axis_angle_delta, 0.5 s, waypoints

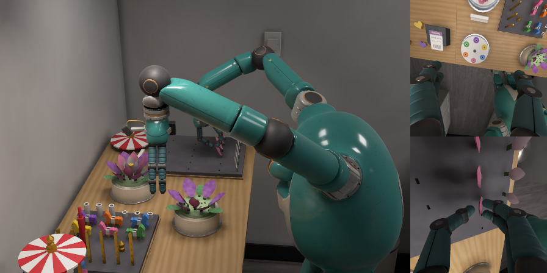R 366 -465 83, -35 3 -94, -93 10 35, 13, tips 0 -16 145, 12 14 147, -12 15 147. L 489 375 440, 0 1 -100, 0 -100 -1, 126, tips 0 75 145, 12 -74 147, -12 -74 147. Base. Camera 344 1600 1148, 2 -89 -45, -100 -2 -2

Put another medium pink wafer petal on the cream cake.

right position: -0.3 0.1 -0.7; gripper: 1.1; thumb: 0.0 0.2 0.0; index: 0.0 -0.2 0.0; middle: 0.0 -0.2 0.0
left position: 0.0 0.0 0.0
base: 0.0 0.0 0.0
